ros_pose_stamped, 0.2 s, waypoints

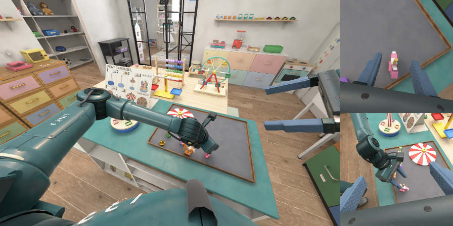R 364 -178 399, 35 73 -58, 94 -29 20, 110. L 430 -104 136, 41 -51 -76, -79 -61 -1, 50. Base. Camera 112 16 559, 74 14 -66, 19 -98 0
right_pose: {position: {x: 0.3643, y: -0.1784, z: 0.3986}, orientation: {x: -0.690, y: -0.563, z: -0.413, w: 0.193}}
right_gripper: {position: 0.1100}
left_pose: {position: {x: 0.4298, y: -0.1038, z: 0.1361}, orientation: {x: 0.841, y: -0.415, z: 0.313, w: 0.146}}
left_gripper: {position: 0.0501}
base: {forward: 0.0000, left: 0.0000, turn_left: 0.000}

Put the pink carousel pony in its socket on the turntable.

left_pose: {position: {x: 0.4311, y: -0.1082, z: 0.1276}, orientation: {x: 0.841, y: -0.415, z: 0.313, w: 0.146}}
